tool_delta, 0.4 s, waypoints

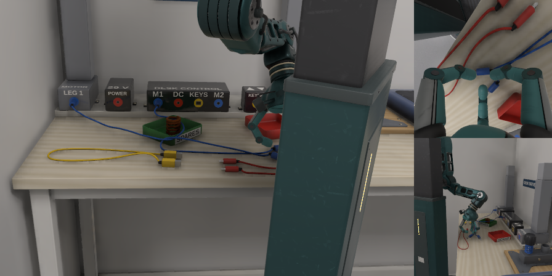R 176 378 880, 0 100 0, -29 0 96, 29, tips 0 -23 137, 20 11 136, -19 11 136. Base. Camera 1189, 2 38 93, 100 -4 0

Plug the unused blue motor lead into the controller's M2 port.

R504507508497499525501t500500500i500500500m500500500 B500500500
